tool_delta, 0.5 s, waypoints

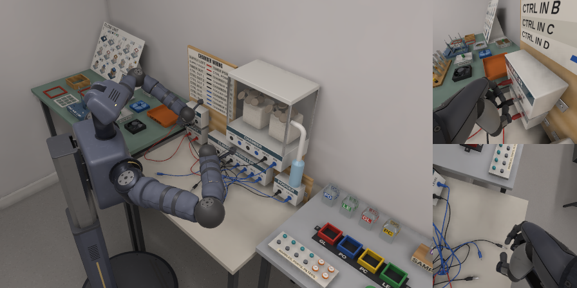R 3 1103 1151, -13 78 61, 38 61 -69, 9, tips 18 30 106, 18 64 108, 7 43 74, -10 40 66, -22 39 60. L -129 1180 1706, 34 89 32, 69 0 -73, 0, tips 18 -37 107, 18 -60 109, 6 -45 63, -10 -43 56, -22 -42 51. Base. Camera 2133, 1 61 79, 100 -1 0

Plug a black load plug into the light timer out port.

R500500500500500500501t500501500i500500500m500500500r500500500l501501500 L516501509500500500499t504474479i507528478m500501501r500500500l501500501 B500500500
